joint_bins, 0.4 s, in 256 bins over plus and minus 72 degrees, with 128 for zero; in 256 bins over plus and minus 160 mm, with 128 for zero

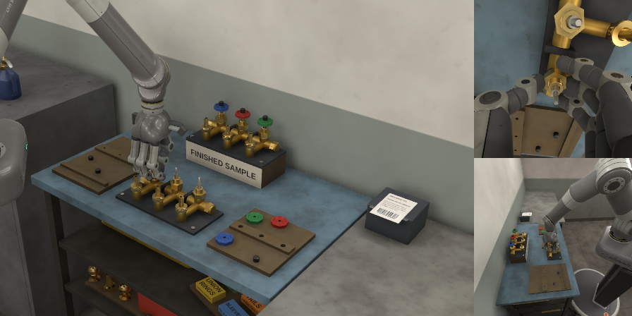R joints -63 43 -43 118 36 45 109, 477 211 72, 0 0 -100, -68 -73 1, 26, tips 0 -23 175, 30 13 176, 0 27 179, -30 14 176. Torso joints 810. Base. Camera 324 -1283 917, 22 85 -48, 97 -24 2

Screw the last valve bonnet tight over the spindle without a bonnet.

122 132 121 128 134 133 153 19 128 128 128 128 128 128 128 128 128 128 128 128 128 128 128 128
